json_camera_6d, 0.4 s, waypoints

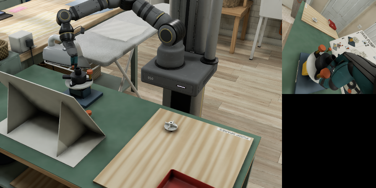R -296 -124 1460, -2 84 54, 32 52 -79, 18, tips 13 19 104, 12 61 105, 6 37 53. Base. Camera 811, 1 -85 -53
{"arm": {"position": [-0.296, -0.124, 1.460], "rotation": [0.947, -0.161, 0.277, 0.320, 0.520, -0.792], "gripper": 0.018, "thumb": [0.013, 0.019, 0.104], "index": [0.012, 0.061, 0.105], "middle": [0.006, 0.037, 0.053]}, "base": [0.000, 0.000, 0.000]}

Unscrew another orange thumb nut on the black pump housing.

{"arm": {"position": [-0.296, -0.124, 1.461], "rotation": [0.779, 0.339, -0.527, -0.627, 0.417, -0.658], "gripper": 0.018, "thumb": [0.012, 0.019, 0.104], "index": [0.012, 0.060, 0.106], "middle": [0.005, 0.036, 0.062]}, "base": [0.000, 0.000, 0.001]}
